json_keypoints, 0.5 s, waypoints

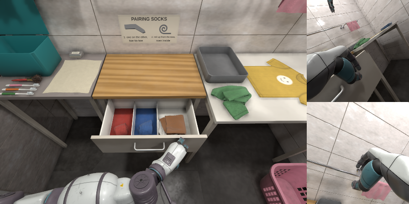R 838 -451 1426, 52 10 -85, 85 -16 50, 52, tips 22 22 153, 30 94 155, 6 94 154. L 416 -123 772, 45 -35 -82, -65 50 -57, 10, tips 21 -43 153, 30 -73 155, 6 -73 155. Base. Head 0 52. Camera 205 0 1404, 62 0 -79, 0 -100 0
{"right": {"points": [775.0, -463.4, 1527.3, 807.0, -445.1, 1407.5, 868.2, -456.9, 1443.7], "thumb": [21.6, 21.7, 153.1], "index": [29.9, 94.2, 154.8], "middle": [5.9, 94.1, 154.3]}, "left": {"points": [361.8, -80.7, 870.4, 406.4, -115.6, 763.6, 425.8, -130.7, 780.9], "thumb": [21.1, -42.9, 153.2], "index": [29.7, -73.3, 154.7], "middle": [5.6, -73.4, 154.8]}, "base": [0.0, 0.0, 0.000], "head": [0.001, 0.906]}

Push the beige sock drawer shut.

{"right": {"points": [774.8, -463.4, 1527.3, 806.4, -445.1, 1407.5, 867.6, -456.9, 1443.4], "thumb": [21.8, 21.2, 153.1], "index": [29.9, 94.3, 154.7], "middle": [6.0, 94.1, 154.3]}, "left": {"points": [365.1, -80.9, 866.3, 408.5, -115.3, 758.8, 428.1, -130.9, 775.9], "thumb": [20.9, -42.4, 152.7], "index": [29.6, -73.3, 154.2], "middle": [5.6, -73.0, 155.1]}, "base": [0.7, 0.0, 0.000]}
